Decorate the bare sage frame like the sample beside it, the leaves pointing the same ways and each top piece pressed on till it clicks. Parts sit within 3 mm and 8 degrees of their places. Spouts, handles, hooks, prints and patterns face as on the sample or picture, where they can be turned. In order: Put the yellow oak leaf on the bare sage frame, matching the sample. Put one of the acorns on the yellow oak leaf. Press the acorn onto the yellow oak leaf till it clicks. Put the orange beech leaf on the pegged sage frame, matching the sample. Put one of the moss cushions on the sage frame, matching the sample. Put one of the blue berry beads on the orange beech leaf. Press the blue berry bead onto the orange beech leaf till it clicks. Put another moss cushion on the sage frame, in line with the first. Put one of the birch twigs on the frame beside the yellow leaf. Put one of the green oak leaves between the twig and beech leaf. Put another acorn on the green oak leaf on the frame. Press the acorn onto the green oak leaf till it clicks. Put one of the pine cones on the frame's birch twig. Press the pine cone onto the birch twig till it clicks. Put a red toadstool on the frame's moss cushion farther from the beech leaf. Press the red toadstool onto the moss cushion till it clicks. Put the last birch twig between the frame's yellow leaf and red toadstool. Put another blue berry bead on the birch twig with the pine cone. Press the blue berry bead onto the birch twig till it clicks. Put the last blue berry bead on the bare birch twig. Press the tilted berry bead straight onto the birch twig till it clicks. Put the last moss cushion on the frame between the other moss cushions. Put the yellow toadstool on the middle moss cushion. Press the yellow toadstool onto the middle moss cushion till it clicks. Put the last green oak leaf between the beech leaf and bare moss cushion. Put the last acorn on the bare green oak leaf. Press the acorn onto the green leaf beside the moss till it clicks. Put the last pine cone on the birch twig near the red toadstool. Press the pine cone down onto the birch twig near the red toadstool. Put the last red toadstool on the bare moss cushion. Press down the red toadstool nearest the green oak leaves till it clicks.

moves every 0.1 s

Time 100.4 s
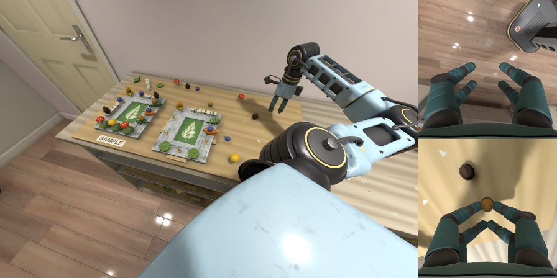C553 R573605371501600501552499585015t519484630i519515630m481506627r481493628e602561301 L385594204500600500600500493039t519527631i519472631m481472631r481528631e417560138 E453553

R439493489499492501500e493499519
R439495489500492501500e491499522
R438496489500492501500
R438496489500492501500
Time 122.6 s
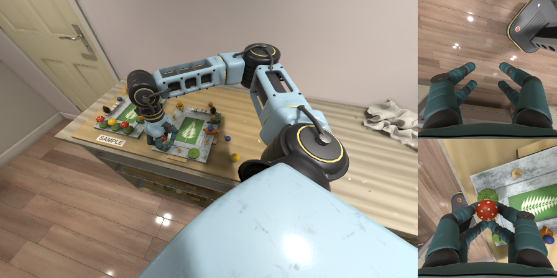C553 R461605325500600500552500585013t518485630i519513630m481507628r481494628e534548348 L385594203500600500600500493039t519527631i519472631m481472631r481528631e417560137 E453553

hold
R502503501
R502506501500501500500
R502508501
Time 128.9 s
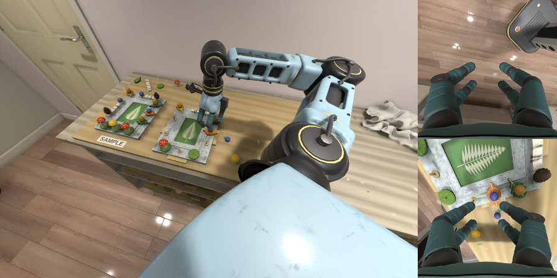C553 R505595343499600500553501585040t518472631i519528631m481528631r481472631e581551332 L385595204500600500600500493039t519527631i519472631m481472631r481528631e417560137 E453553

R551498520e533510466
R542499516e523507473
R527500510e514505483
hold
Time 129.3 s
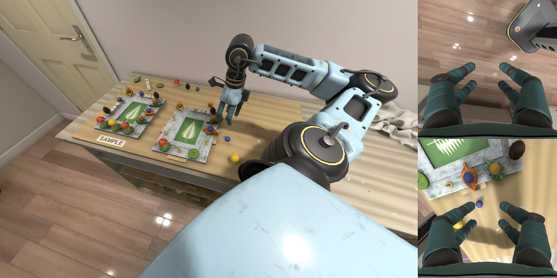C553 R521595349499600500553501585040t518472631i519528631m481528631r481472631e591554322 L385594204500600500600500493039t519527631i519472631m481472631r481528631e417560137 E453553

hold
hold
hold
hold
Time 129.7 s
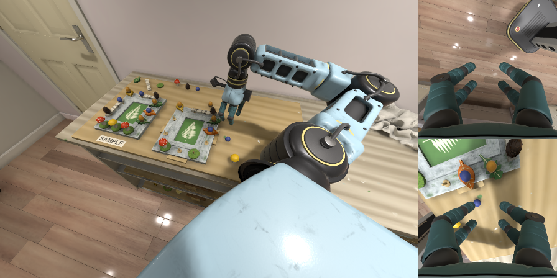C553 R521595349500600500553500585040t518472631i519528631m481528631r481472631e592554322 L385594204500600500600500493039t519527631i519472631m481472631r481528631e417560137 E453553

R501499499 B500501498
B500503493
B500506487
B500508482
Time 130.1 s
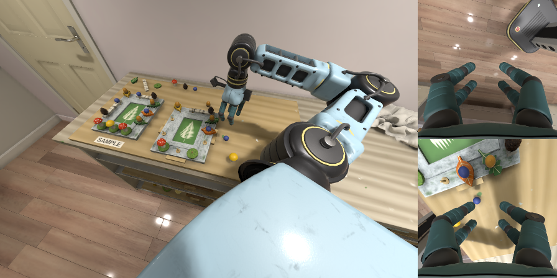C554 R521595349500600500553500585040t518472631i519528631m481528631r481472631e591554322 L385594203500600500600500493039t519527631i519472631m481472631r481528631e418560137 E453553

B500510477
B500513472
B500515467
B500517463
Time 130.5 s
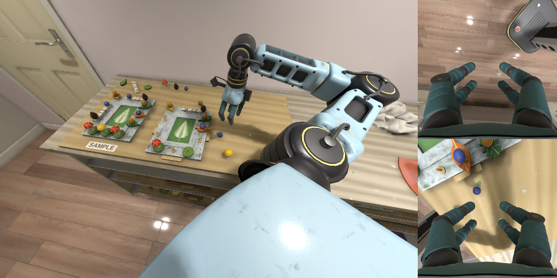C553 R521595349500600500553500585040t518472631i519528631m481528631r481472631e591554323 L385594204500600500600500493039t519527631i519472631m481472631r481528631e419560137 E453553

B501519458
B501521453
B501523449
B500525445
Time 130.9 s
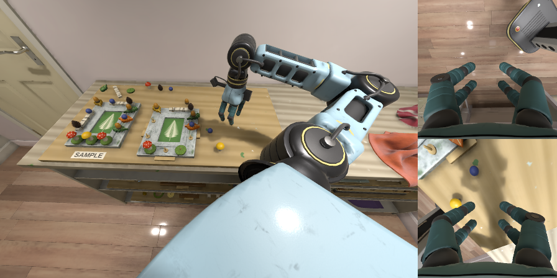C553 R521595349500600500553500585040t518472631i519528631m481528631r481472631e591554322 L385594204500600500600500493039t519527631i519472631m481472631r481528631e417560137 E453553

B501527441
B501529437
B502530433
B502531429
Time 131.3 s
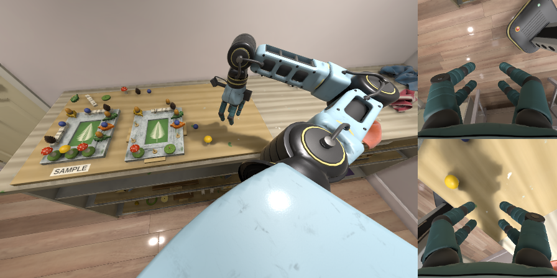C553 R521595349500600500553500585040t518472631i519528631m481528631r481472631e591554322 L385594204500600500600500493039t519527631i519472631m481472631r481528631e417560137 E453553

B502533427
B501534424
B502535422
B502536419
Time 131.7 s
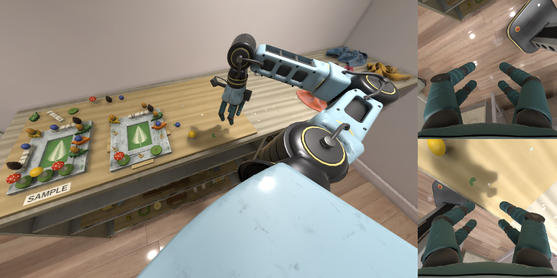C553 R521595349500600500553500585040t518472631i519528631m481528631r481472631e590554326 L385594204500600500600500493039t519527631i519472631m481472631r481528631e421560136 E453553

B502538417
B502538415
B503539415
B503539414
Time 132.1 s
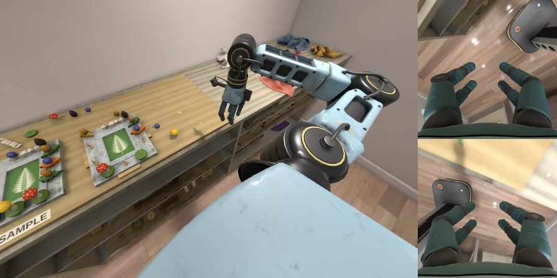C553 R521595349500600500553500585040t518472631i519528631m481528631r481472631e589554326 L385594204500600500600500493039t519527631i519472631m481472631r481528631e421560136 E453553

B502539412
B502539411
B502540412
B503540413
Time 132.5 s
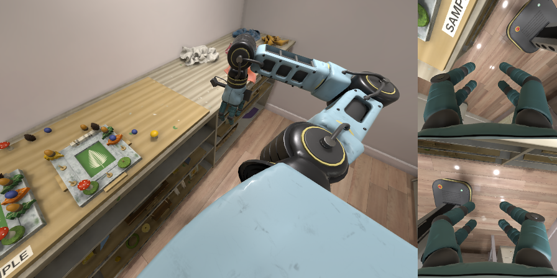C553 R521595349500600500553500585040t518472631i519528631m481528631r481472631e589554326 L385594204500600500600500493039t519527631i519472631m481472631r481528631e421560136 E453553

B503539413
B503539413
B502539414
B502538416
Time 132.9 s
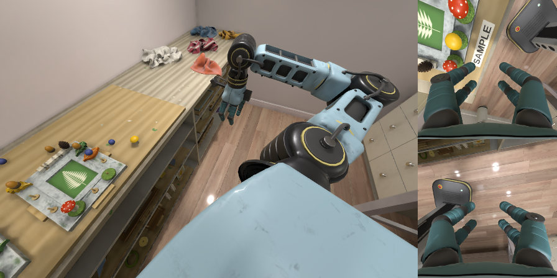C553 R521595349500600500553500585040t518472631i519528631m481528631r481472631e590554326 L385594204500600500600500493039t519527631i519472631m481472631r481528631e421560136 E453553

B502537418
B502536420
B502535422
B502534424
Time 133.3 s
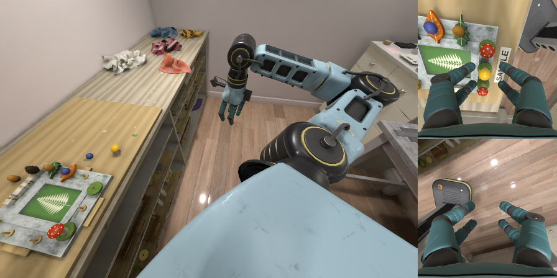C553 R521594349500600500553500585040t518472631i519528631m481528631r481472631e590554326 L385594204500600500600500493039t519527631i519472631m481472631r481528631e421560136 E453553

B502533427
B502531430
B501529434
B501528437
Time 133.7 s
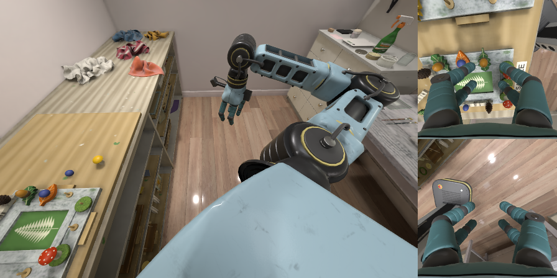C553 R521594349500600500553500585040t518472631i519528631m481528631r481472631e592554322 L385595204500600500600500493039t519527631i519472631m481472631r481528631e417560138 E453553

B501527441
B501525445
B501523450
B501521454
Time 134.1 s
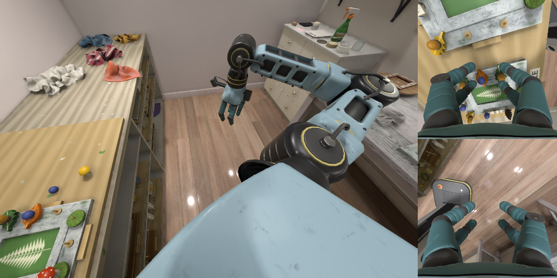C553 R521594349500600500553500585040t518472631i519528631m481528631r481472631e591554324 L385594204500600500600500493039t519527631i519472631m481472631r481528631e419560137 E453553

B500518458
B500516463
B500514468
B500513473
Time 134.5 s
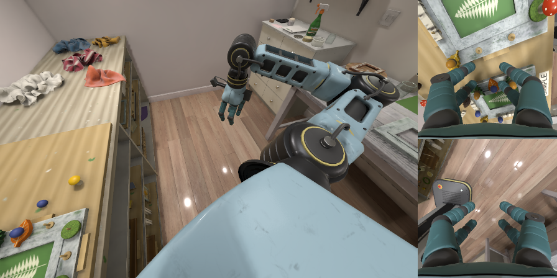C553 R521595349500600500553500585040t518472631i519528631m481528631r481472631e591554323 L385594204500600500600500493039t519527631i519472631m481472631r481528631e418560137 E453553

B500510478
B500508483
B500505489
B500503494
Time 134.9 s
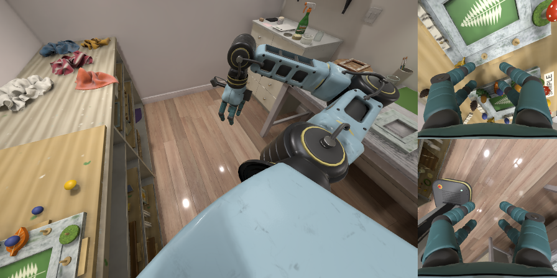C553 R521594349500600500553500585040t518472631i519528631m481528631r481472631e592554322 L385595204500600500600500493039t519527631i519472631m481472631r481528631e418560138 E453553

hold
hold
hold
E505500
E521500
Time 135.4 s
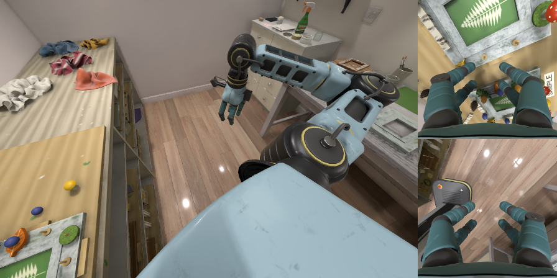C553 R521595349500600500553500585040t518472631i519528631m481528631r481472631e591554322 L385594204500600500600500493039t519527631i519472631m481472631r481528631e417560137 E453553

E548500
E579500
E609500
E634500
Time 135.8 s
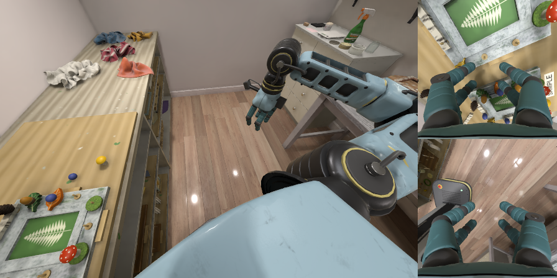C553 R553595339500600500574500567040t518472631i519528631m481528631r481472631e612554293 L382594237500600500594500466039t519527631i519472631m481472631r481528631e394560164 E469553

E652500
E663500
E665500
E658500
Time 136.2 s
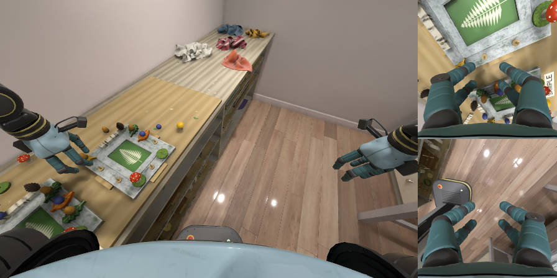C553 R608595284500600500600500506040t518472631i519528631m481528631r481472631e626554211 L410594310500600500552500415039t519527631i519472631m481472631r481528631e375560245 E507553

E644500
E622500
E594500
E561500
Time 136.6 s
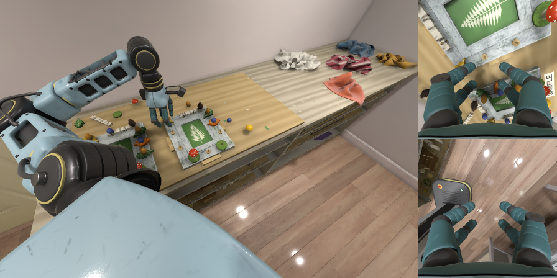C553 R618595219500600500588500452040t518472631i519528631m481528631r481472631e595554147 L465594346500600500499500400039t519527631i519472631m481472631r481528631e401560311 E540553

hold
hold
hold
hold
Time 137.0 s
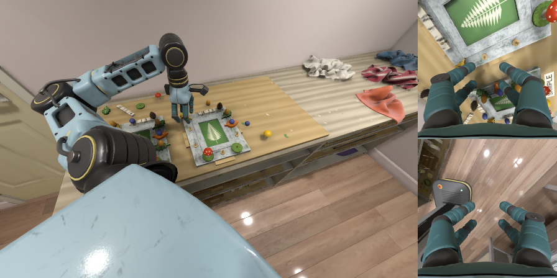C553 R616595206500600500582500443040t518472631i519528631m481528631r481472631e585554138 L478594350500600500488500401039t519527631i519472631m481472631r481528631e410560321 E546553

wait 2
L497500500
L487500505500502500500
L474500511500504500500
L459502517500507500500e484505476
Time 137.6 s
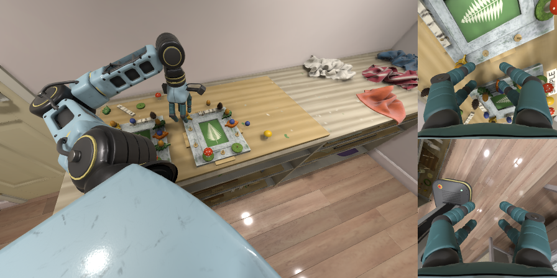C553 R616595206500600500582500443040t518472631i519528631m481528631r481472631e585554138 L475595351500600500487500401039t519527631i519472631m481472631r481528631e408561319 E546553

L449504521500508500500e480498470
L443507524501509500500e480491468
L441508525501510500500e484488472
L441509525501510501500e487485476
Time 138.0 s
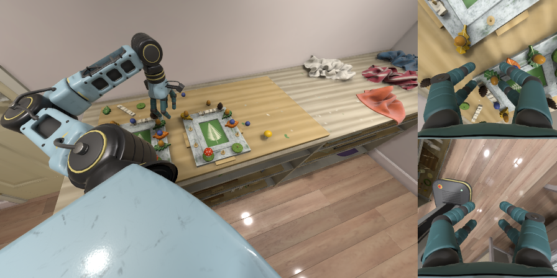C553 R616595206500600500582500443040t518472631i519528631m481528631r481472631e585554138 L455597360501600499475500403039t519527631i519472631m481472631r481528631e402560308 E546553

L441509525501510501500
L442510526501509501500
L442510526501509501500t500495500i500505500m500505500r500496500
L442510526501510501500
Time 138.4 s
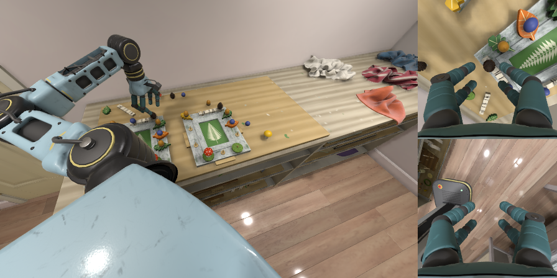C553 R616595206500600500582500443040t518472631i519528631m481528631r481472631e585554138 L435600369501600499464500407038t519527631i519473631m481473631r481528631e399557303 E546553

L442510525501510501500i500505500r500496500
L442510525501510501500i500502500r500499500e502501505
L442510525501509501500t500495499i500507499m500507499r500493499
L443510525501509501500t499500500i500501500m500501500r500498500
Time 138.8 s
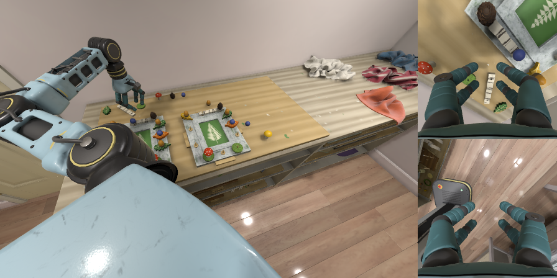C553 R616595206500600500582500443040t518472631i519528631m481528631r481472631e585554138 L416604377501600499454500411029t519523631i519477631m481477631r481524631e399557304 E546553

L445510524501509501500
L454511520501508501500r500501501
L466511515501506501500t500501500
L481508509i500499500
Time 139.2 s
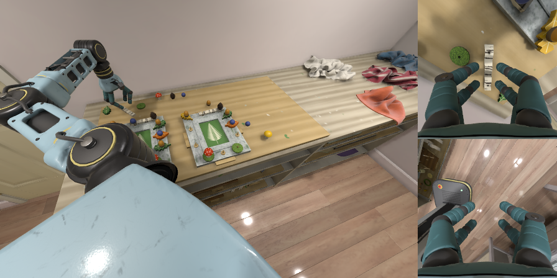C553 R616595206500600500582500443040t518472631i519528631m481528631r481472631e585554137 L397608385501600499445500417028t518522631i519478631m481478631r481522631e402556309 E546553

hold
hold
hold
hold
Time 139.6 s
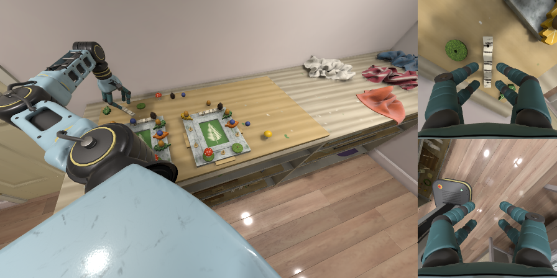C553 R616595206500600500582500443040t518472631i519528631m481528631r481472631e585554137 L395609386500600500444500417028t518522631i519478631m481478631r481523631e402556310 E546553

hold
hold
hold
L501499500
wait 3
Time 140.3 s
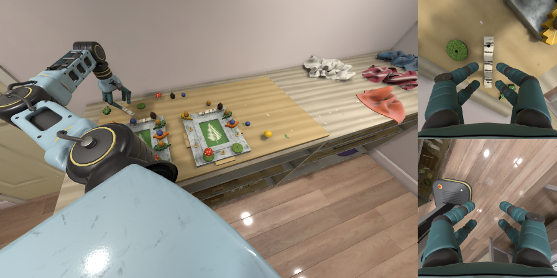C553 R616595206500600500582500443040t518472631i519528631m481528631r481472631e585554137 L395609387500600500444500417028t518522631i519478631m481478631r481523631e403555310 E546553

L500503498500492500500
L501508497500487500500
L501517497500495500500
L501523498500507500500
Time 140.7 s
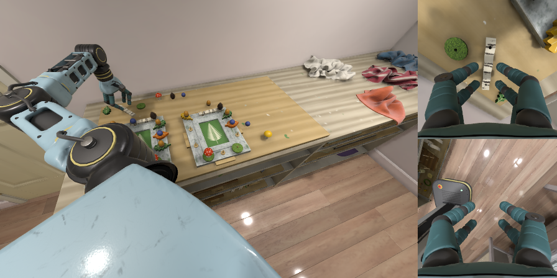C553 R616595206500600500582500443040t518472631i519528631m481528631r481472631e585554137 L395612386500600500452500412028t518522631i519478631m481478631r481523631e402556310 E546553

L500522499500511500500
L500517499t500495500i500505500m500504500r500495500
L500509499
Lt500495500m500504500r500495500
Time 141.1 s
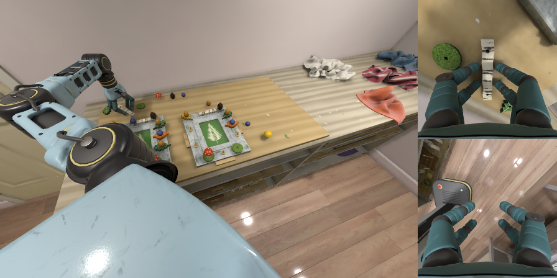C553 R616595206500600500582500443040t518472631i519528631m481528631r481472631e585554137 L395619386500600500444500417022t518519631i519481631m481480631r481520631e403557310 E546553

Lt500495500i500505500m500504500r500495500
L500500500i500504500m500504500r500495500
Lt500498499i500504499m500504499r500495499
Lt500495498i500508497m500508497r500492497
